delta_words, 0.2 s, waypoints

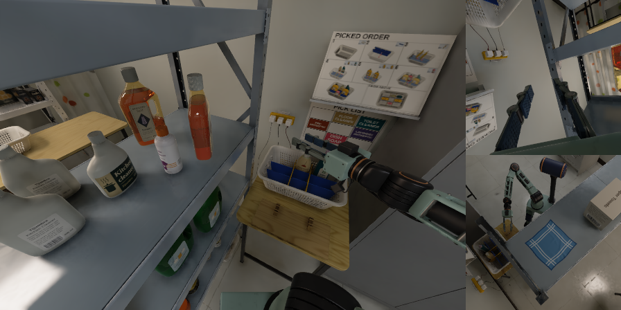R 246 334 472, -42 17 89, -91 0 -42, 48. Base. Head 0 40. Camera 1537, 0 65 76, 100 0 0

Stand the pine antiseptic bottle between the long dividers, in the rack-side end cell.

R left 5 up 3 ccw 1 open 22 B500500500
